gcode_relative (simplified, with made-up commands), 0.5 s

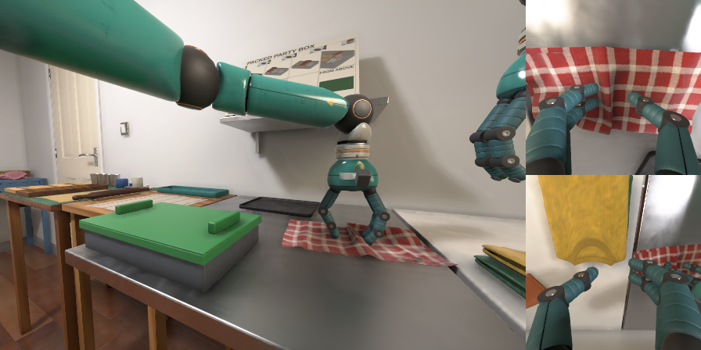R 517 -193 150, 0 3 -100, -10 99 3, 42, tips 0 -30 146, 12 29 147, -12 29 147. L 564 13 18, 0 -3 -100, -12 99 -3, 42, tips 0 30 146, 12 -29 147, -12 -29 147. Base. Head 24 4. Camera 177 37 158, 91 40 -7, 40 -92 0

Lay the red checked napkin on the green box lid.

T1 G91 G1 X0.0 Y0.0 Z0.0 A0.0 B0.0 C0.0 S42.9
T2 G91 G1 X0.4 Y0.0 Z-0.5 A0.2 B-0.1 C0.0 S32.1
T2 M100 (thumb) 0.0 -4.6 -0.2
T2 M100 (index) 0.0 5.8 0.0
T2 M100 (middle) 0.0 4.6 0.1
